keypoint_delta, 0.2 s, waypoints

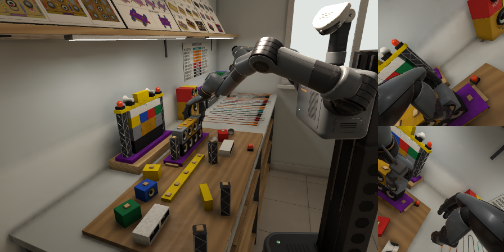R 178 282 1282, 0 100 0, -92 0 39, 43, tips 17 17 124, 26 76 125, 6 77 125, -15 77 121. L 17 366 1136, 0 100 0, 91 0 -41, 46, tips 17 -15 124, 26 -77 125, 6 -77 125, -15 -77 121. Base. Camera 508, -2 34 94, 100 5 0

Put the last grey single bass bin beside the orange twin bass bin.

R500500500496500502504500498t500500500i500501500m500500500r500500500 L500499500505501497497501501t500502500i500497500m500497500r500496500 B500500500
